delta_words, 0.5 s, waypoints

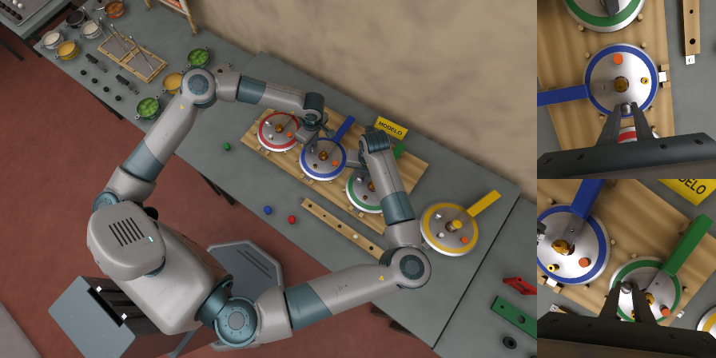R 204 1055 414, 0 100 0, 97 0 -24, 25. L 36 1050 547, -1 100 -1, -64 -1 -77, 25. Base. Camera 1961, -11 92 37, 99 12 0

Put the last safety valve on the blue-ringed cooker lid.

R right 1 down 1 cw 2 close 25 L right 1 down 6 cw 2 close 24 B500500500
